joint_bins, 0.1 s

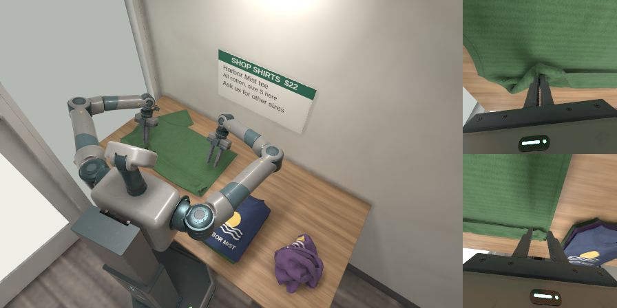R joints 89 23 -95 90 -62 91 -103, 514 -56 110, -49 9 -87, -18 -98 0, 39. L joints 94 56 -107 95 -73 94 -140, 509 394 69, -41 -1 -91, 3 -100 0, 5. Torso joints 715. Base. Camera -283 -489 1319, 58 23 -78, 42 -91 4

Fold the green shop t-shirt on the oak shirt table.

128 128 128 128 128 128 128 77 127 125 128 122 128 129 123 0 128 128 128 128
